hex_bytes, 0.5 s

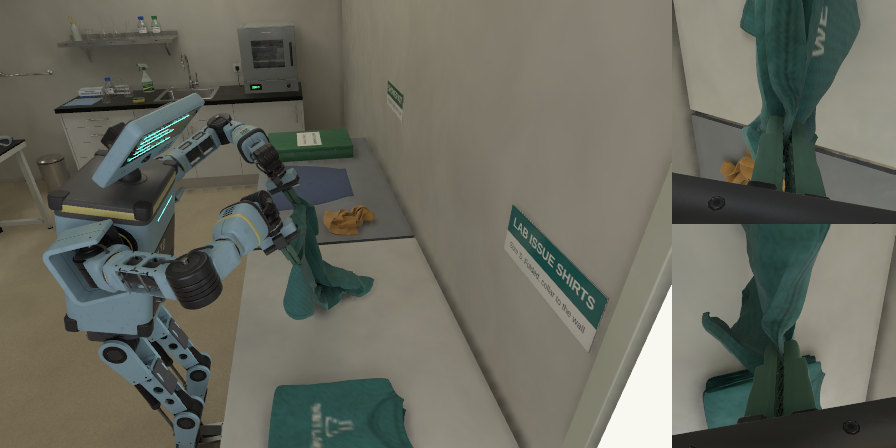R -142 716 1033, 43 90 3, 87 -42 27, 3. L -170 713 1403, 43 90 3, -90 42 9, 4. Base. Camera 1042, -2 50 87, 100 3 0

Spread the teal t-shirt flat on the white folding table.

800800800800800800F68800800800800800800F8B800800800
